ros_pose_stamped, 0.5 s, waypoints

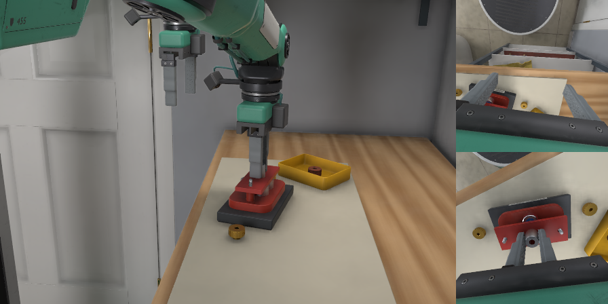R 489 33 84, 0 0 -100, 11 99 0, 22. L 313 151 181, 0 0 -100, 0 100 0, 110. Camera 621 -777 382, -21 93 -31, 97 23 1
right_pose: {position: {x: 0.4888, y: 0.0328, z: 0.0843}, orientation: {x: 0.055, y: 0.998, z: 0.000, w: 0.001}}
right_gripper: {position: 0.0216}
left_pose: {position: {x: 0.3127, y: 0.1507, z: 0.1813}, orientation: {x: 0.000, y: -1.000, z: 0.000, w: 0.001}}
left_gripper: {position: 0.1100}

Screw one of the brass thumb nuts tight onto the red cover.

right_pose: {position: {x: 0.4880, y: 0.0327, z: 0.0889}, orientation: {x: 0.051, y: 0.999, z: 0.000, w: 0.001}}
right_gripper: {position: 0.0416}
left_pose: {position: {x: 0.3128, y: 0.1507, z: 0.1813}, orientation: {x: 0.000, y: -1.000, z: 0.000, w: 0.001}}
